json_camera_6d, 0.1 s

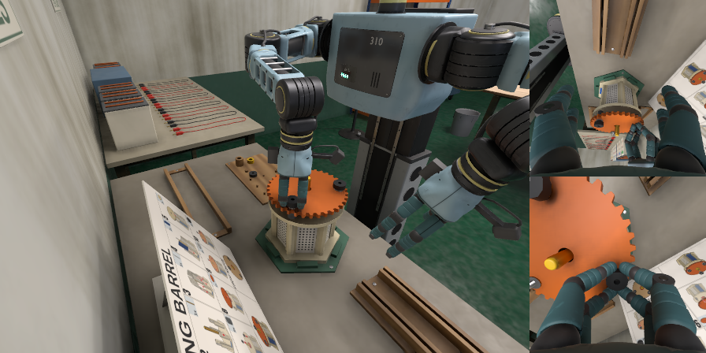R 59 51 575, 1 84 54, -13 54 -83, 2, tips 19 -9 130, 19 10 130, -19 7 129, -19 -8 129. L 245 82 468, -26 59 76, -76 35 -54, 112, tips 19 66 131, 19 -66 131, -19 -66 131, -19 66 131. Base. Camera 538, -1 -84 -54
{"right": {"position": [0.059, 0.051, 0.575], "rotation": [0.991, 0.066, -0.114, -0.132, 0.539, -0.832], "gripper": 0.002, "thumb": [0.019, -0.009, 0.130], "index": [0.019, 0.010, 0.130], "middle": [-0.019, 0.007, 0.129], "ring": [-0.019, -0.008, 0.129]}, "left": {"position": [0.245, 0.082, 0.468], "rotation": [0.589, 0.725, -0.357, -0.764, 0.355, -0.539], "gripper": 0.112, "thumb": [0.019, 0.066, 0.131], "index": [0.019, -0.066, 0.131], "middle": [-0.019, -0.066, 0.131], "ring": [-0.019, 0.066, 0.131]}, "base": [0.000, 0.000, 0.000]}

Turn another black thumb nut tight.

{"right": {"position": [0.060, 0.051, 0.576], "rotation": [0.736, 0.358, -0.575, -0.677, 0.402, -0.617], "gripper": 0.000, "thumb": [0.018, 0.000, 0.126], "index": [0.019, -0.003, 0.124], "middle": [-0.019, -0.004, 0.124], "ring": [-0.019, 0.002, 0.125]}, "left": {"position": [0.246, 0.082, 0.468], "rotation": [0.589, 0.725, -0.357, -0.764, 0.354, -0.540], "gripper": 0.112, "thumb": [0.019, 0.066, 0.131], "index": [0.019, -0.066, 0.131], "middle": [-0.019, -0.066, 0.131], "ring": [-0.019, 0.066, 0.131]}, "base": [0.000, 0.000, 0.000]}
